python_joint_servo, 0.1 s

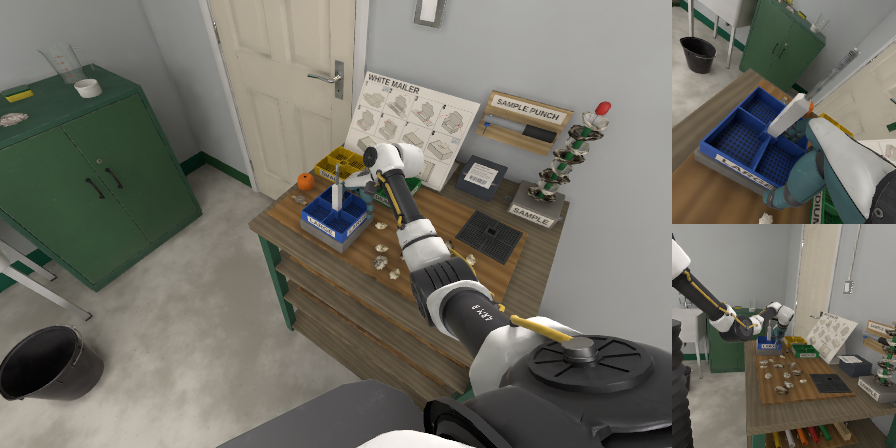R joints 34 20 70 40 -77 -34, 585 -326 78, -4 5 -100, 88 48 -1, 79, tips 15 0 124, 24 93 125, 6 93 125, -10 41 65, -22 40 58. Torso joints 445. Base. Head -24 49. Camera 64 -36 694, 60 -26 -76, -41 -91 0
arm.servo_j([0.597, 0.348, 1.223, 0.703, -1.337, -0.591])
arm.gripper.move(0.079)
arm.move_thumb(0.015, 0.000, 0.124)
arm.move_index(0.024, 0.093, 0.125)
arm.move_middle(0.006, 0.093, 0.125)
arm.move_ring(-0.010, 0.041, 0.065)
arm.move_little(-0.022, 0.040, 0.058)
torso.move(0.445)
base.move(0.000, 0.000, 0.000)
head.move(-0.419, 0.854)

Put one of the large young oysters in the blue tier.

arm.servo_j([0.608, 0.361, 1.279, 0.706, -1.392, -0.554])
arm.gripper.move(0.078)
arm.move_thumb(0.015, -0.001, 0.124)
arm.move_ring(-0.010, 0.040, 0.066)
arm.move_little(-0.022, 0.040, 0.059)
